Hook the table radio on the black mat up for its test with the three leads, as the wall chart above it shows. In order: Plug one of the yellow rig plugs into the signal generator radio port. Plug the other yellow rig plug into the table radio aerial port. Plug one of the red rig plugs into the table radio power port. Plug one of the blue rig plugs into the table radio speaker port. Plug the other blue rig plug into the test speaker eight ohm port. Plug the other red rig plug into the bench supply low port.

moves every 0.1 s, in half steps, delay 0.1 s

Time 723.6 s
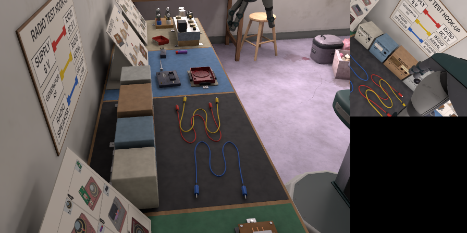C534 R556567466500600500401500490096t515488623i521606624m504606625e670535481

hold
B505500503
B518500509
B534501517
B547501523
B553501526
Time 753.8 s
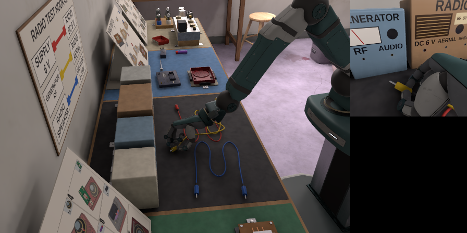C534 R495659434464573442413496549000t519535606i519555608m507545562e594555464

Rt501511495i502490494
Rt501509496i502491495
Rt501504498i501496498
R500502500497502499500t500499500i500501500
Rt500497501i499503500
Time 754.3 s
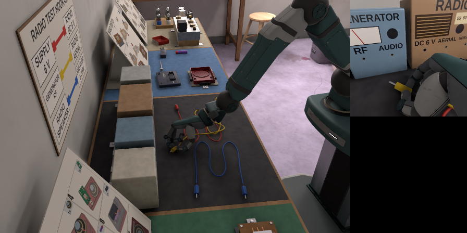C534 R495659434464573442413497549001t519535606i519556609m507545563e594555464

R500502500500500500500t500495500i499504499
R500504500503498501500t499494500i499508499m500499504
R499504498t499496500i499506499m500498507
Rt499500500i500503500m500498507
R499502498t499502500m500499507
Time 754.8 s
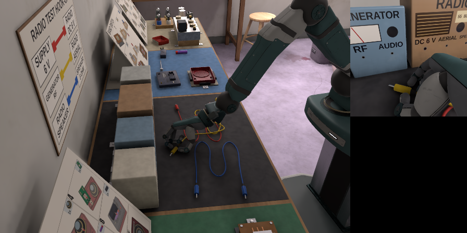C534 R495659434465573442413496549009t518529606i518564608m507543569e594555464

Rm500500505
Rt499501501
Rt499501501m500501503
hold
R498504501
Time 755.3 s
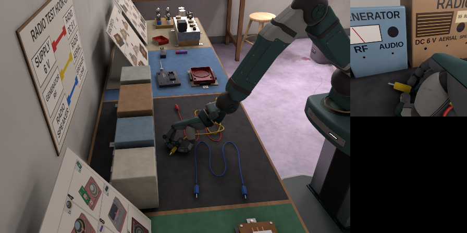C534 R496659434465573442413496549008t518531606i518563608m507544574e594555464

Rm499500501
hold
hold
hold
R497504497t499505500i500495500
R496504495498500501500m500500499
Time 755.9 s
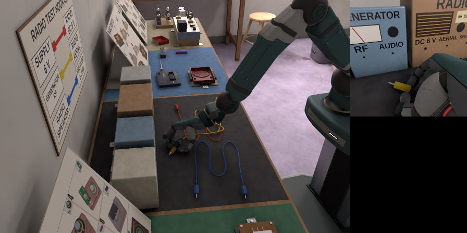C534 R496659434465573442413496549008t518531606i518563608m506544575e594555464

R494504496t500504500i501495500
R497504497500500500500i500499499
R497504499t500499500i500499499
Rt500505497i501491495m500500499
Rt501513492i503483490m501500497
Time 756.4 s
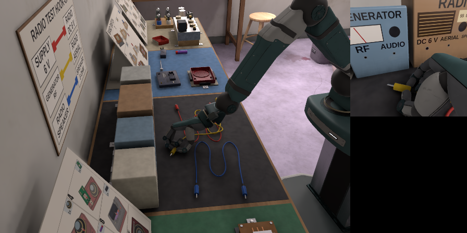C534 R495659433465573441413497549001t518535606i518560608m506543574e593556464

R497500499t502520488i505479486
R499484496499500498500t502520488m500500497
R500466494495504493500t502521487i504480486m500500497
R500458489485512482500t502517490i504483489m500500497
R501462485477522470500t501513493i503486492m500500497
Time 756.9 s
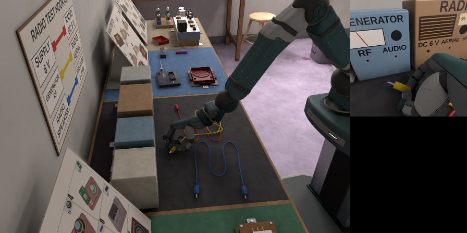C534 R495657432466573441413499549000t518536605i519556607m506543569e595554464

R502470482474528460500t501509495i502490494m500500497
R502474480473532459500t501511494i503488493m500500497
R502480480475534458500t501513492i503486491m500500497
R501484478477536459500t502516490i504485490
R504486480478538461500t502518489i504483488m500501498
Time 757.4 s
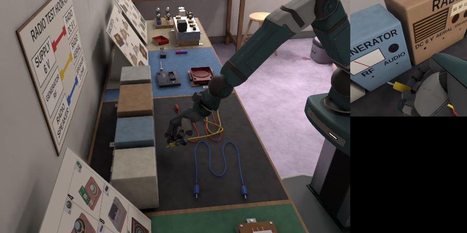C534 R496649427473568432434538564000t518536606i519556607m507544565e600551463

R503488478479542463500t502520487i504481486
R502490476478546467500i505480486
R502494476479548471500
R501496478481546477500t502520486
R499500479483542483500
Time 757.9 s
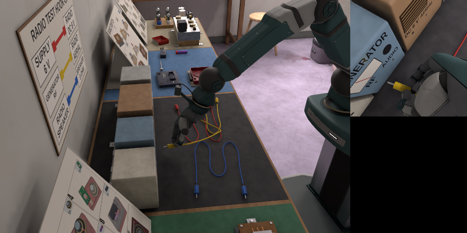C534 R496646421464563431482568571000t518536606i519556608m507544563e598553459

R497504484486534490500t502519487i504482486m500501499
R494506489492524494500t501515491i503485490
R495504493495512498500t501511493i503488492m500501498
Rt501508495i502490494m500500499
R500500500500500500500
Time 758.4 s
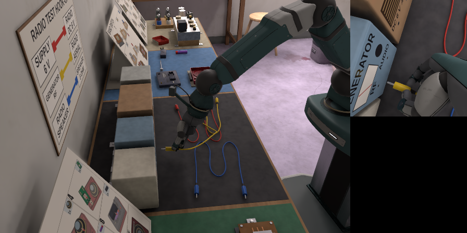C534 R495646418454560435503575566000t518536606i519556608m507545562e596555458

Rt501509495m500500501
hold
hold
R499502496502498495500
R497504492505496490500
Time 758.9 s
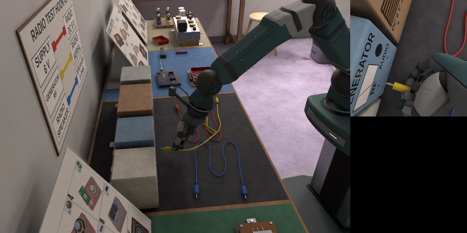C534 R495646418454560435503575566001t518535606i520556608m507546562e596555457

R494506489507494485500
R494506487509494482500
R488506489506494485500
R485504493504496492500
R484502497
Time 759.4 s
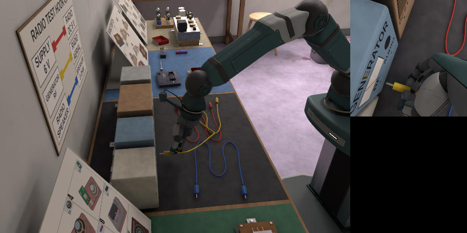C534 R494648415465568436508570571001t518535606i520556608m506546562e591560455

R487500498
R489500498
R493500498
R496498499500502500500
Rt502511494
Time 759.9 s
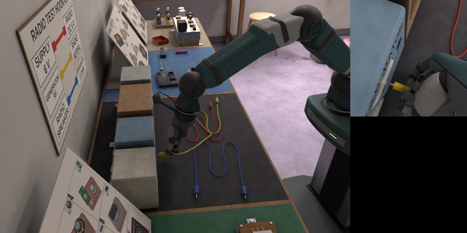C534 R491649415466569436509570571001t518535606i520556608m506546562e588563454

R497500499500500500500t502513493i501488492
Rt503515491i502486491
Rt503519489i502483488
R496500499t503521487i504482487
R491500499t504521486i505481486
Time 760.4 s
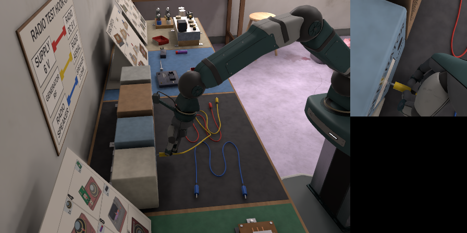C534 R490648414466569436509570571001t518535606i519556608m507546562e588563454

R487500498
R485500499t504521487
R487502498
R484502497
R484502497
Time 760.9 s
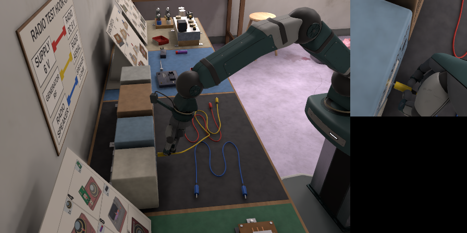C534 R489648414466569437509570571000t517536605i519556608m507546562e586565454

R485500499500502500500
R485498499
R484498497
R486500496
hold
